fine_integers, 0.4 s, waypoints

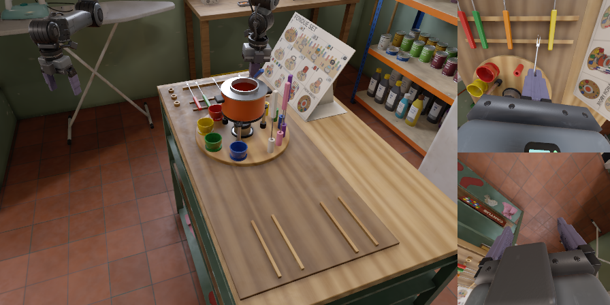R 554 -106 123, 0 0 -100, 0 -100 0, 94. L 298 533 143, 2 -8 -100, -45 89 -8, 2. Base. Camera 1387 778 735, -72 -22 -65, -30 95 0
55408,-10583,12346,-31407,1,4,9400,29755,53307,14267,7259,-30534,1287,247,0,0,0

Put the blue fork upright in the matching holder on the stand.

55419,-10595,12354,-31415,10,1,9400,36417,61311,18703,6372,-35552,-465,41,-3,2,-1
